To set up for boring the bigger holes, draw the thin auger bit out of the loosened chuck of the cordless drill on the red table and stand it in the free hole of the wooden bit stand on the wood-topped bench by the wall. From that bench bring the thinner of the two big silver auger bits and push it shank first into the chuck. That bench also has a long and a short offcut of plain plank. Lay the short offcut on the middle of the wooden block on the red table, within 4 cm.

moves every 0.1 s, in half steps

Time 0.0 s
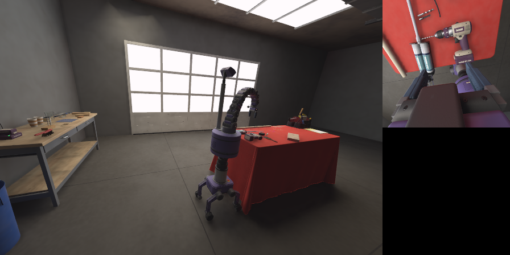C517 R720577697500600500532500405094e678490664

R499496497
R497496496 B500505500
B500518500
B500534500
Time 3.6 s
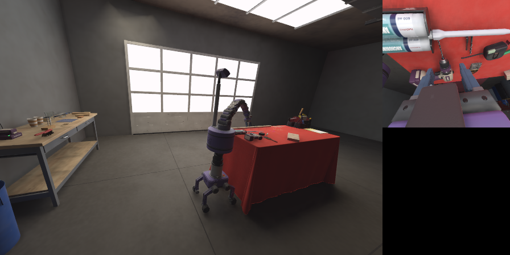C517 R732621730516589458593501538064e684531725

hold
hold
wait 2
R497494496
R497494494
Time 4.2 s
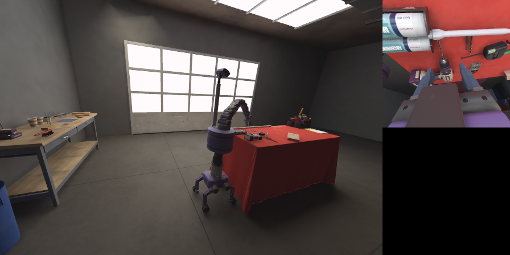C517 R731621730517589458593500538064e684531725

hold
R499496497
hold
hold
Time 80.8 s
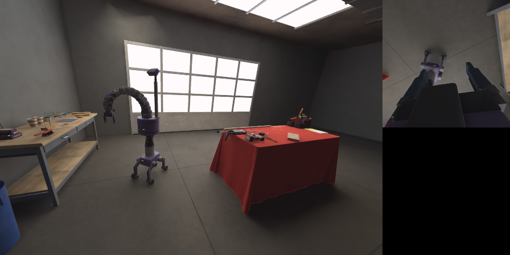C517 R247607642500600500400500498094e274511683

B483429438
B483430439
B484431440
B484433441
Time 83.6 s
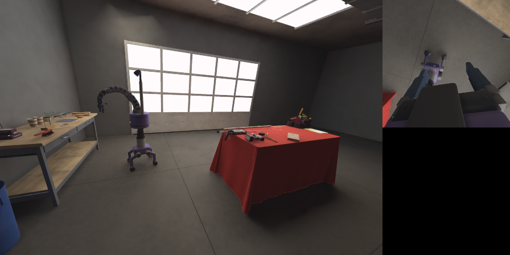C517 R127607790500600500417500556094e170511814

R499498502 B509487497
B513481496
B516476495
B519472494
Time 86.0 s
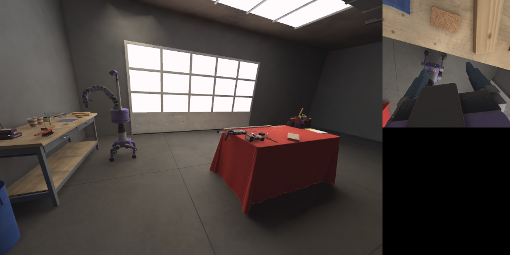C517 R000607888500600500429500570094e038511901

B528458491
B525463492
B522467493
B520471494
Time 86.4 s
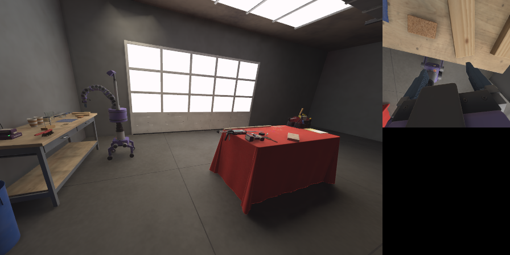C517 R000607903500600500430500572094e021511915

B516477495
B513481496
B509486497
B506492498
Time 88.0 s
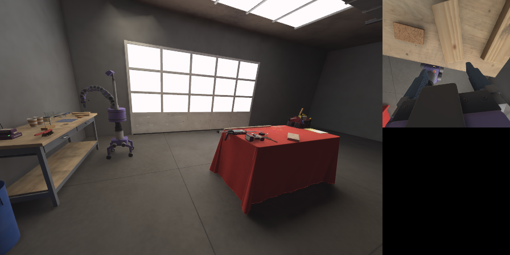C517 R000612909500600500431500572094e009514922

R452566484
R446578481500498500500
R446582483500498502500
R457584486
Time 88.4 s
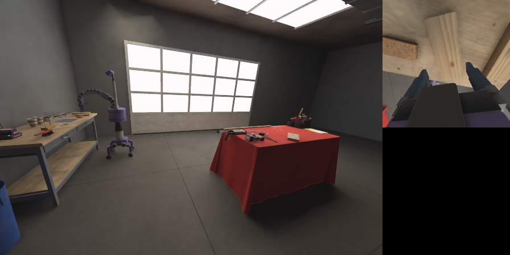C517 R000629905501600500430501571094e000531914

R471578490500498502500
R489564495
R498544498
R502522500
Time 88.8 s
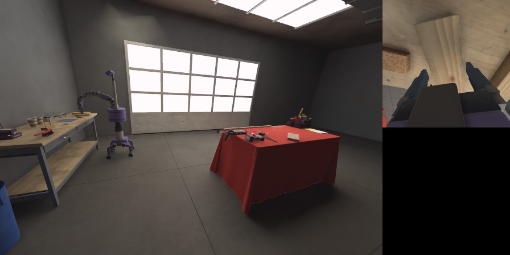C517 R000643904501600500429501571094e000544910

hold
hold
hold
R502506500
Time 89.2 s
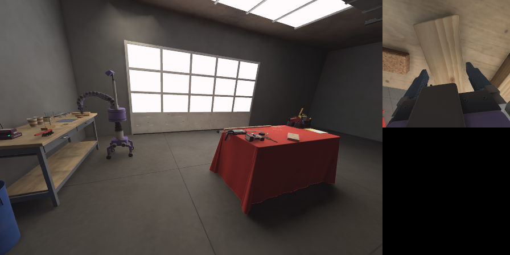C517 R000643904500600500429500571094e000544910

R502518500502498500500
R502522500
R502524500
R504522502
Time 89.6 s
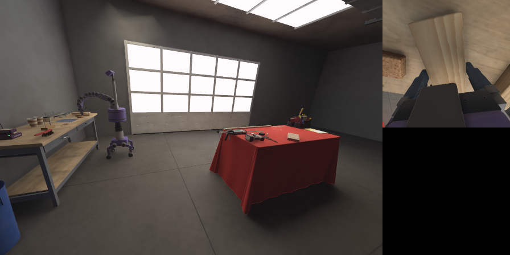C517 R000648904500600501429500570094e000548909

R504520502
R502510502
hold
hold
hold
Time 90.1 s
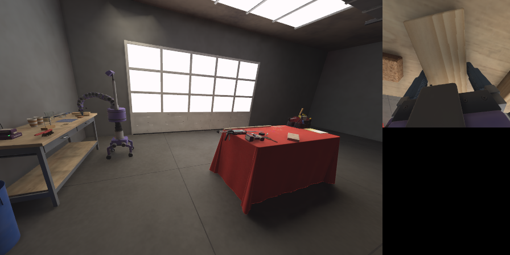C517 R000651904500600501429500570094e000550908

R502498500500500502460
R502498500500500502460
R502496500500500500460
R502496500500500500490
R502496500500500500490
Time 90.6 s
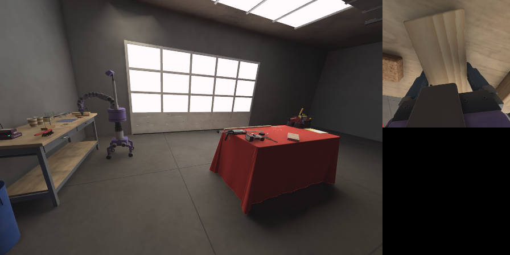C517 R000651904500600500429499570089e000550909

R502496502500500500490
hold
hold
R502496500
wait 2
R502478500
R502456502
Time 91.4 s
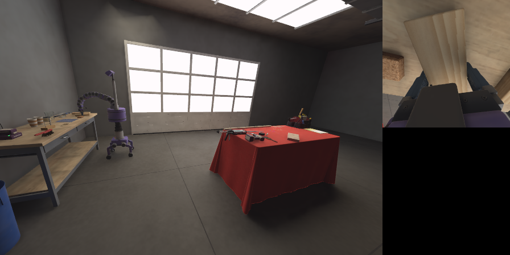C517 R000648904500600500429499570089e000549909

R503428504
R511408507500504500500
R532406520500514500500
R552416535500524498500
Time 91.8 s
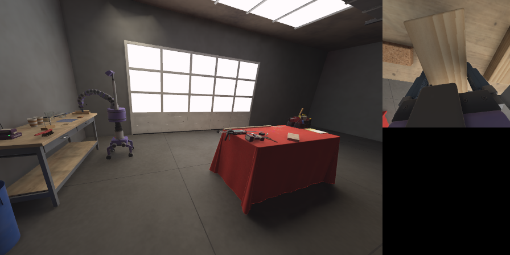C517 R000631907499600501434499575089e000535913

R564424549498530498500
R572432554498534498500
R572436554500534498500
R565442547500530498500
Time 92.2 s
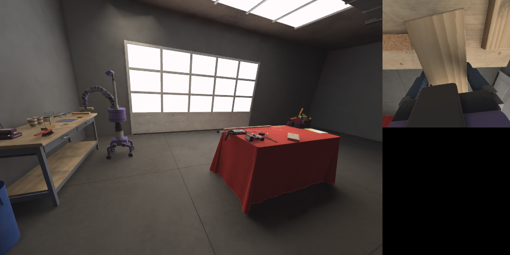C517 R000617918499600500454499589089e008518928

R552456535500522498500
R535468525500516498500
R519482510
R508492503
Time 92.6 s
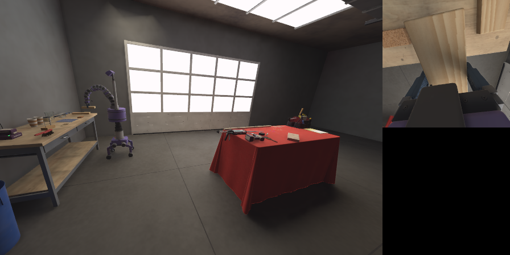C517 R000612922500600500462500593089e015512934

hold
hold
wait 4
R504496499
hold
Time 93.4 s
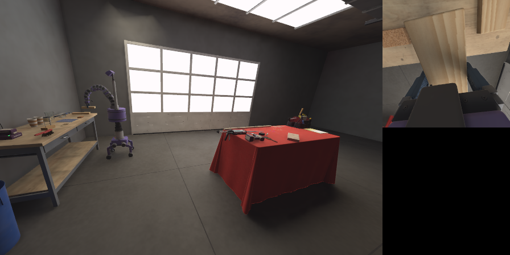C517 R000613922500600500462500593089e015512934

hold
hold
B500501502
B501506507
R502494498 B502512514
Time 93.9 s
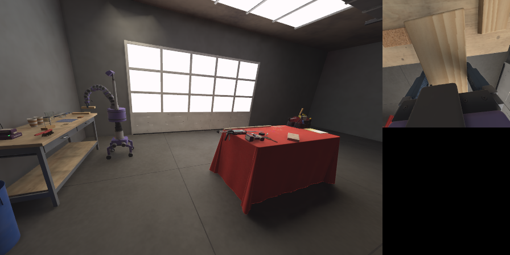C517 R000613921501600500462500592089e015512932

B503519521
B504526529
B505533536
B505538543
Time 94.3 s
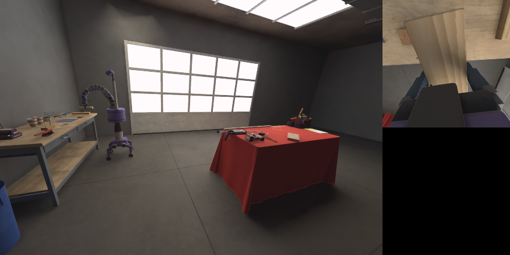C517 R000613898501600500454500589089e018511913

B505542549
B506547555
B507552560
B507556565
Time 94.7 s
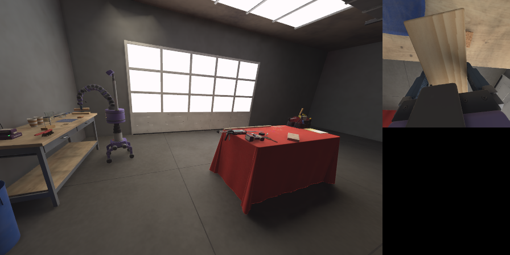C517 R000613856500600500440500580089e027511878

B506560569
B506564573
B507567577
B507569580
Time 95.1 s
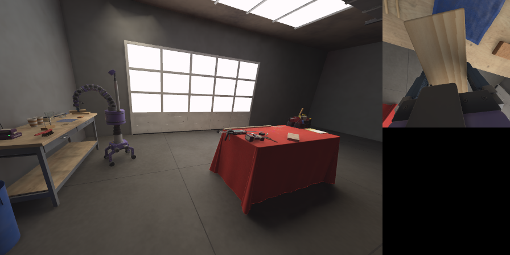C517 R015613804500600501424500565089e049511834

B507570580
B507571581
B507571582
B507571582
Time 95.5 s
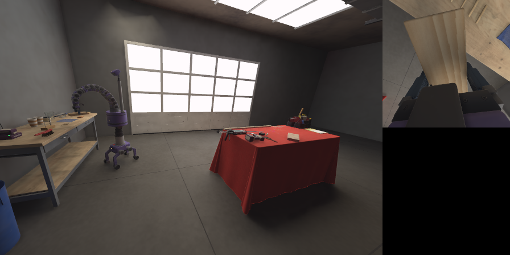C517 R059613754500600501410500544089e084511792

B507571581
B507569579
B507567577
B506564574
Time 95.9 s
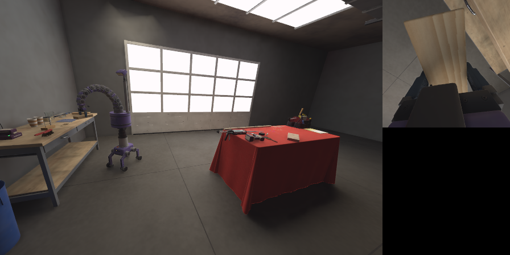C517 R112612717500600501402500520089e127511760

B506561571
B506558567
B506553561
B506549556
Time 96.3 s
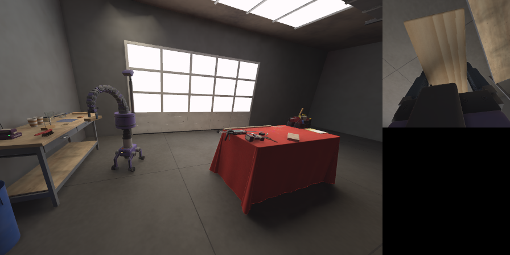C517 R164612697499600501400499500089e168512743

B506544551
B505538544
B504532538
B504526531
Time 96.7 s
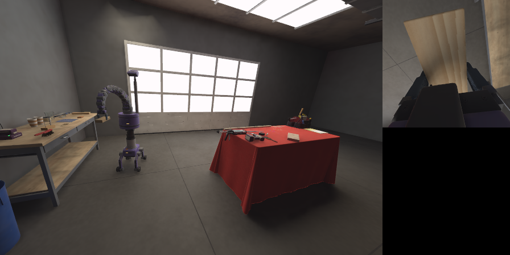C517 R200612690499600501401499486089e198512736

B503520524
B502515516
B501508508
B502502503
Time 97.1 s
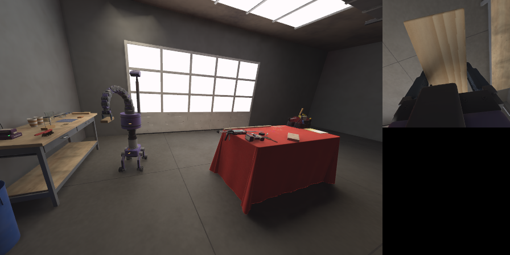C517 R214612689499600500402499481089e210512734

B504500502
B507502503
B511503504
B516505506
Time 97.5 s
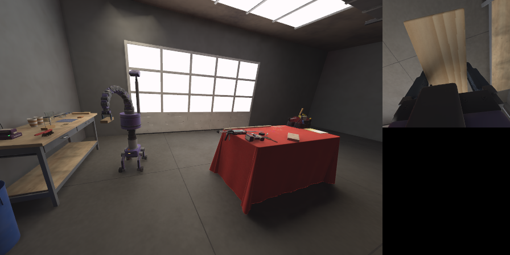C517 R215612686500600500402500480089e212512731

B520506508
B523507510
B527507512
B531508513
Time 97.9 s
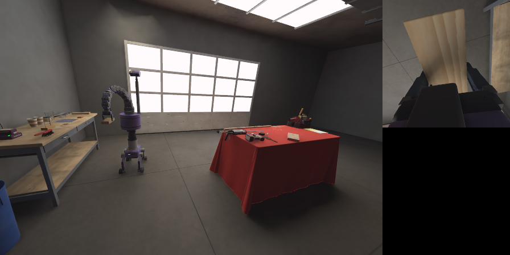C517 R225612676500600500403500477089e220512721

B534509515
B538510516
B542512518
B544513519
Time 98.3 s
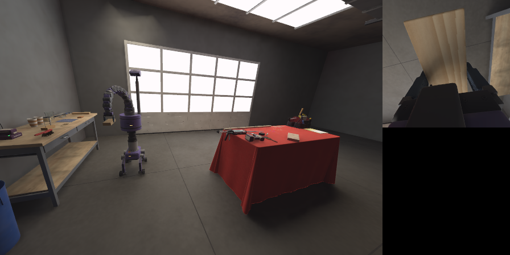C517 R239613660500600501404500472089e232512705

B548514520
B551514521
B554515523
B556516525
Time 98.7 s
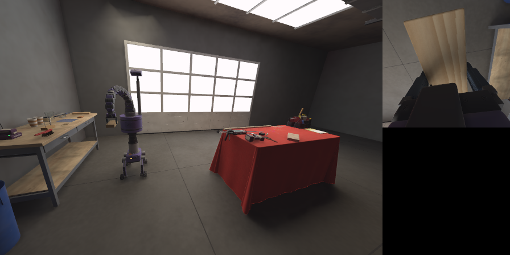C517 R260613640500600500406500466089e250512685

B558517525
B560517526
B564518527
B565519527
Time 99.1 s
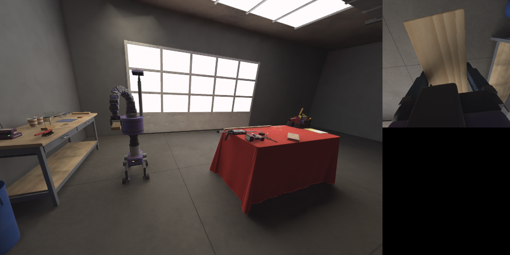C517 R286612618500600500409500458089e273512662

B566520528
B567520529
B569520530
B570520530
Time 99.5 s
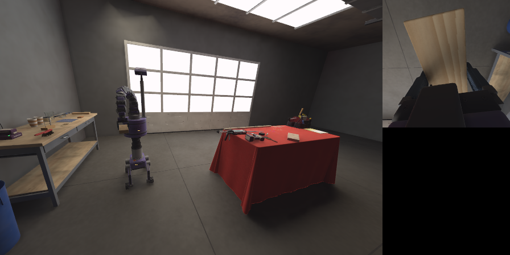C517 R318612596500600500413500450089e301511638

B570520530
B571521530
B572521531
B572521531
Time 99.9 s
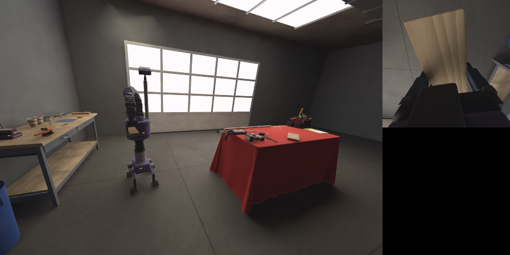C517 R354613576499600500418500442089e333512616

B572521531
B571521530
B570521530
B570521530
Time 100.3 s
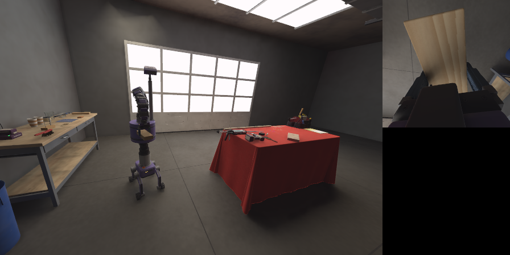C517 R391612559500600500424500435089e366511597

B569520529
B568520529
B566519529
B565519528
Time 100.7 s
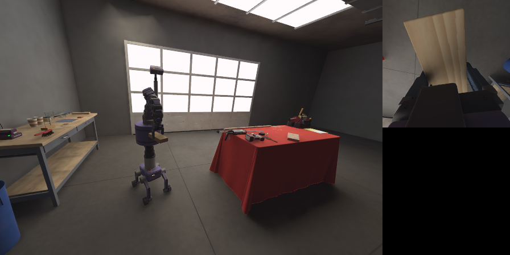C517 R429613546499600500430500428089e400512582

B562518526
B561517526
B558516525
B556516524
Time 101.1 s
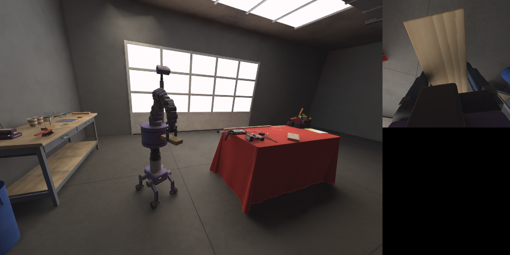C517 R462613538499600500436500423089e431512571

B553516523
B550515522
B547513520
B544512518
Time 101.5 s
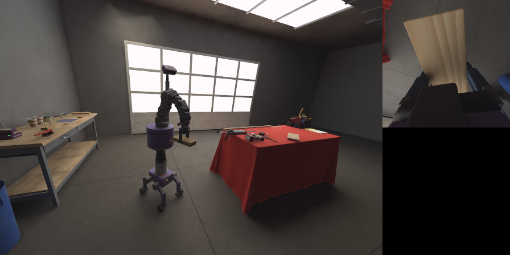C517 R492613533499600500442500419089e458512564

B541511517
B538511516
B534510515
B530508513
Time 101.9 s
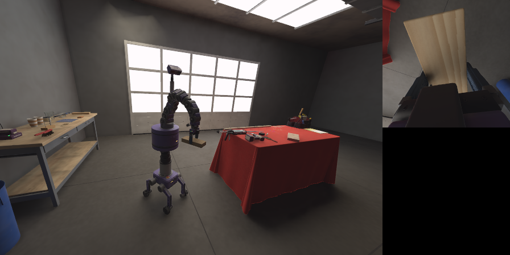C517 R513613531499600500446500416089e478512560

B526507512
B523506510
B520505508
B516504506
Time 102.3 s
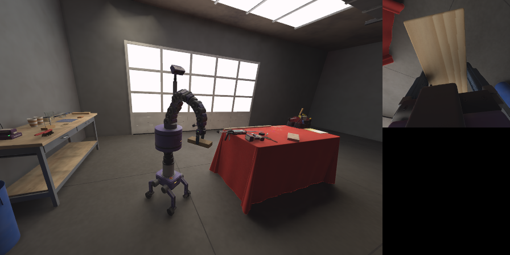C517 R527612530499600500448500414089e491512558

B511503505
B507502503
hold
B502500501
